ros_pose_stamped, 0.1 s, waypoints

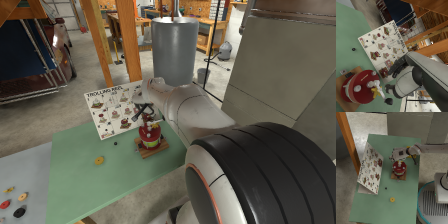R 564 -140 224, 15 -35 -93, 98 20 8, 34, tips 21 39 177, 34 94 178, 8 93 178, -14 57 94, -31 55 84. Base. Camera 12 108 722, 64 -43 -63, -56 -83 0
pose: {position: {x: 0.5639, y: -0.1401, z: 0.2243}, orientation: {x: 0.626, y: 0.756, z: -0.089, w: 0.170}}
gripper: {position: 0.0336}
thumb: {thumb_x: 0.0212, thumb_y: 0.0386, thumb_z: 0.1769}
index: {index_x: 0.0335, index_y: 0.0935, index_z: 0.1782}
middle: {middle_x: 0.0085, middle_y: 0.0935, middle_z: 0.1777}
ring: {ring_x: -0.0144, ring_y: 0.0569, ring_z: 0.0939}
little: {little_x: -0.0306, little_y: 0.0552, little_z: 0.0843}
base: {forward: 0.0000, left: 0.0000, turn_left: 0.000}

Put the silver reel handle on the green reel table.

pose: {position: {x: 0.5604, y: -0.1499, z: 0.2244}, orientation: {x: 0.589, y: 0.791, z: -0.059, w: 0.152}}
gripper: {position: 0.0335}
thumb: {thumb_x: 0.0211, thumb_y: 0.0382, thumb_z: 0.1769}
index: {index_x: 0.0335, index_y: 0.0932, index_z: 0.1782}
middle: {middle_x: 0.0085, middle_y: 0.0934, middle_z: 0.1778}
ring: {ring_x: -0.0136, ring_y: 0.0564, ring_z: 0.0934}
little: {little_x: -0.0303, little_y: 0.0551, little_z: 0.0842}
base: {forward: 0.0004, left: -0.0010, turn_left: 0.000}
